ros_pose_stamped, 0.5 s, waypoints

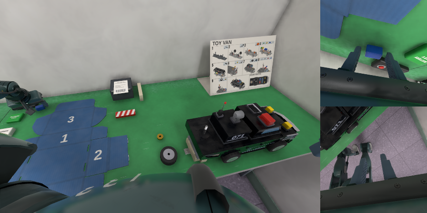R 301 -265 276, 1 0 -100, 3 -100 0, 31. L 392 767 25, 32 35 -88, -73 68 1, 55. Base. Head 16 46. Camera 107 22 512, 67 19 -72, 27 -96 0
right_pose: {position: {x: 0.3008, y: -0.2645, z: 0.2756}, orientation: {x: 1.000, y: 0.015, z: 0.004, w: 0.001}}
right_gripper: {position: 0.0306}
left_pose: {position: {x: 0.3922, y: 0.7669, z: 0.0247}, orientation: {x: -0.385, y: 0.889, z: 0.102, w: 0.226}}
left_gripper: {position: 0.0549}
base: {forward: 0.0000, left: 0.0000, turn_left: 0.000}
head: {pan: 0.272, tilt: 0.798}

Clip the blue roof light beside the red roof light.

left_pose: {position: {x: 0.3923, y: 0.7671, z: 0.0247}, orientation: {x: -0.384, y: 0.889, z: 0.102, w: 0.226}}
left_gripper: {position: 0.0000}
head: {pan: 0.270, tilt: 0.798}
